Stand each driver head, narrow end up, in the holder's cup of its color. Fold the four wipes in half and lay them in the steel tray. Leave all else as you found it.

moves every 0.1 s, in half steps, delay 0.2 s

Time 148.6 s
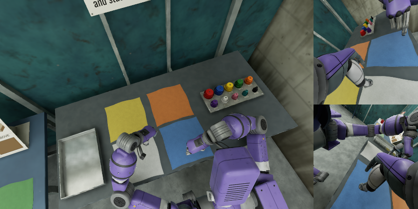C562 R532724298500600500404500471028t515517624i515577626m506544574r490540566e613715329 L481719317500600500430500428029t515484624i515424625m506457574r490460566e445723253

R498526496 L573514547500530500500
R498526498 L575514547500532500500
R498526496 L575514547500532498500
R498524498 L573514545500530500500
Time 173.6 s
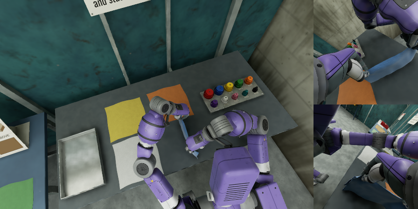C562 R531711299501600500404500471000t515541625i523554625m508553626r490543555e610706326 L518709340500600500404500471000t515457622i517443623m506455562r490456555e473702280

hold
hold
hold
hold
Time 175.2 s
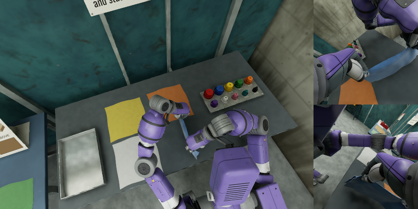C562 R531709299501600500404501470000t515541625i523554625m508553626r490543555e609705325 L518707340500600500404500471000t515457622i517443623m506455562r490456555e474701281

R496496504 L496496506
R491492511 L491494511
R481488515 L481490515
R473486516500500502500 L471486516500498500500
R461484511 L461484511
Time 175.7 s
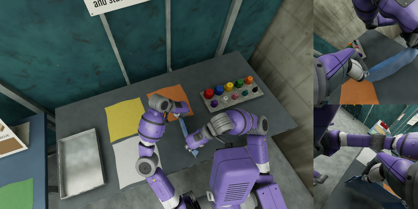C562 R529707301501600499404500471000t515541625i523554625m508553626r490543555e607704325 L516706342500600500404500471000t515457622i517443623m506455562r490456555e475700281

R452484503e443496494 L452484503
R445486494502500500500 L445488494
R445490488 L445492488
R447494484 L447492484
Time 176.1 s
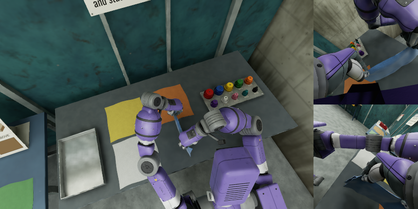C562 R520704302500600500404500470000t515541625i523554625m508553626r490543555e597702324 L507702343500600500405500470000t515457622i517443623m506455562r490456555e477698281

R447494484 L447492484
R445496482 L445496482
R443498482 L445498482
R445498484 L447498484
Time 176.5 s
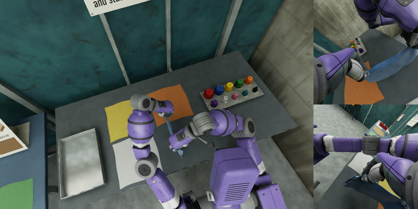C562 R508703298500600500404500470000t515541625i523554625m508553626r490543555e587700320 L496701339500600500405500470000t515457622i517443623m506455562r490456555e474698279

R447498484e464480472 L447498484
R453500485e476474472 L453500485e493490486
R461500487e482474475 L461500489e497488488
R471500490e487480481 L471500490e497488490
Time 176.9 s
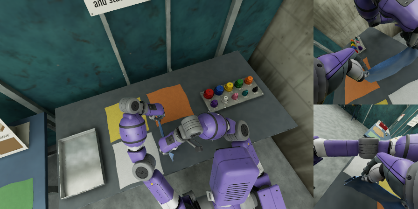C562 R497702295500600500404500470000t515541625i523554625m508553626r490543555e579696314 L485701336500600500405500470000t515457622i517443623m506455562r490456555e472698276

R480500495e491486485 L478500494e499492492
R488500497e495492492 L488500497
hold
hold
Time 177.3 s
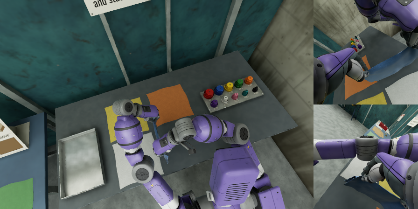C562 R493702294500600500404500470000t515541625i523554625m508553626r490543555e577693311 L480701334500600500405500470000t515457622i517443623m506455562r490456555e471696275

hold
hold
L500500500
B500501500
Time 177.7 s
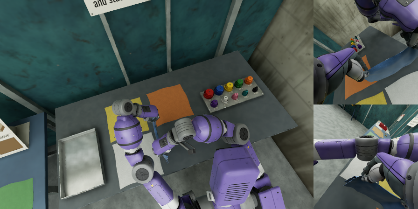C562 R493702294500600500404500470000t515541625i523554625m508553626r490543555e577693311 L480701334500600500405500470000t515457622i517443623m506455562r490456555e471696275

B500503500
B501507500
B501510500
B501512500
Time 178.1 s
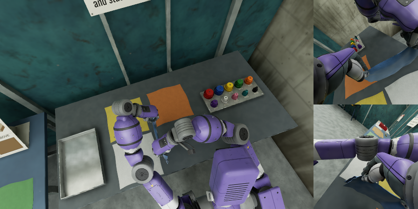C562 R492702293500600500404500470000t515541625i523554625m508553626r490543555e576693311 L479701334500600500405500470000t515457622i517443623m506455562r490456555e470696274

B502515500
B502518500
B502520500
B502523500
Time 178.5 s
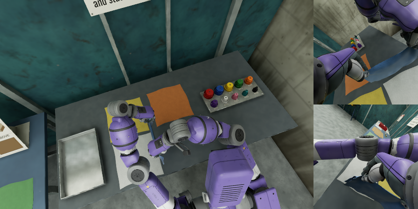C562 R486702292500600500404500470000t515541625i523554625m508553626r490543555e570693310 L473701333500600500405500470000t515457622i517443623m506455562r490456555e464696273

B503525500
B503527500
B503529500
B503531500
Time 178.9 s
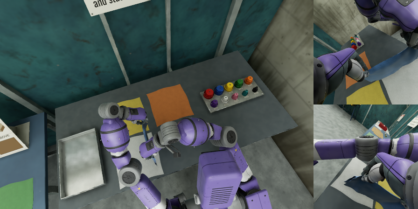C562 R475702290500600500404500470000t515541625i523554625m508553626r490543555e560693308 L463701331500600500405500470000t515457622i517443623m506455562r490456555e454696271

B503533500
B504535500
B504537500
B504538501
